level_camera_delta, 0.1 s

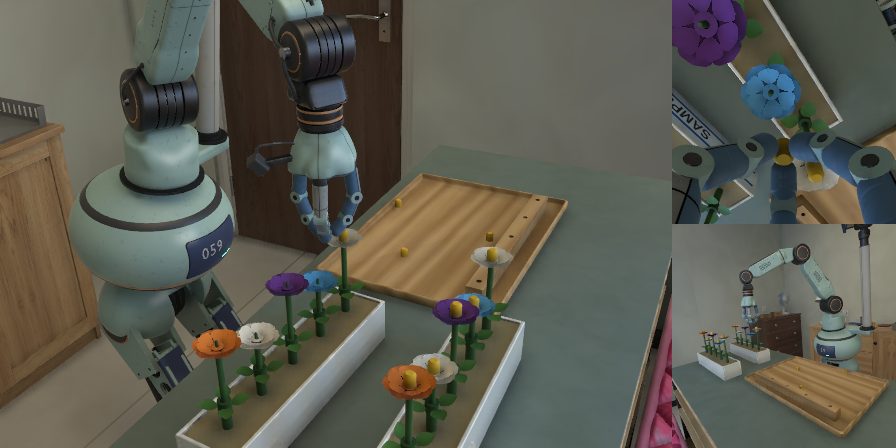R -29 468 880, 1 100 0, 10 0 100, 10, tips 0 -13 146, 11 6 146, -11 6 147. Base. Camera 699, -2 46 89, 100 3 0

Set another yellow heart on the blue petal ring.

R489523482500499501490t500503499i495498498m505497497 B500500500
